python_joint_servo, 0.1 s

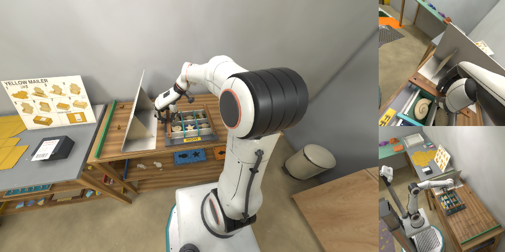R joints -6 10 107 20 77 -123, 524 184 116, 0 0 -100, 3 100 0, 15, tips 21 48 176, 34 84 178, 9 85 177, -14 60 80, -31 59 72. Torso joints 389. Base. Camera 17 144 652, 64 -11 -77, -16 -99 0
arm.servo_j([-0.101, 0.166, 1.859, 0.342, 1.343, -2.141])
arm.gripper.move(0.015)
arm.move_thumb(0.021, 0.048, 0.176)
arm.move_index(0.034, 0.084, 0.178)
arm.move_middle(0.009, 0.085, 0.177)
arm.move_ring(-0.014, 0.060, 0.080)
arm.move_little(-0.031, 0.059, 0.072)
torso.move(0.389)
base.move(0.000, 0.000, 0.000)

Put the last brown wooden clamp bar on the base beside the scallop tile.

arm.servo_j([-0.102, 0.172, 1.867, 0.349, 1.330, -2.146])
arm.gripper.move(0.000)
arm.move_thumb(0.025, 0.083, 0.162)
arm.move_index(0.031, 0.066, 0.171)
arm.move_middle(0.008, 0.070, 0.170)
arm.move_ring(-0.014, 0.061, 0.080)
arm.move_little(-0.030, 0.059, 0.072)
